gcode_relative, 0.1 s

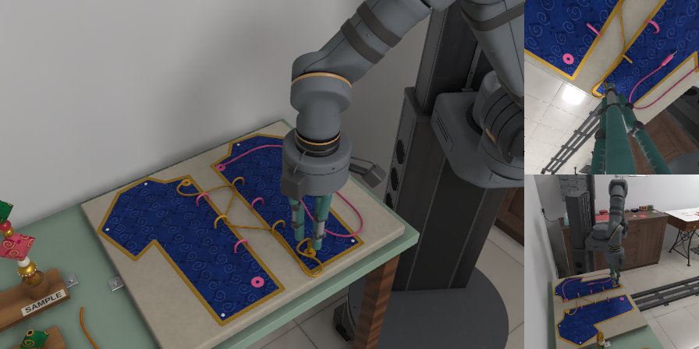R 226 -379 49, 0 1 -100, -93 -36 0, 24. Base. Camera 801 -478 715, -74 2 -67, 5 100 -2

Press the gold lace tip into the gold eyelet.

G91 G1 X0.5 Y0.4 Z-1.0
